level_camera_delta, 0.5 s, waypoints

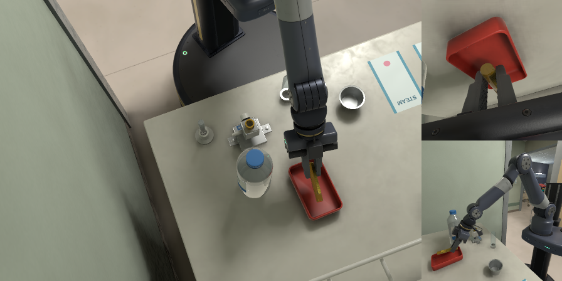R 156 1162 309, 11 84 -53, 98 -1 19, 15. Camera 1222, -7 95 32, 100 7 0

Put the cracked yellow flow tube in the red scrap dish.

R499529500499500500494
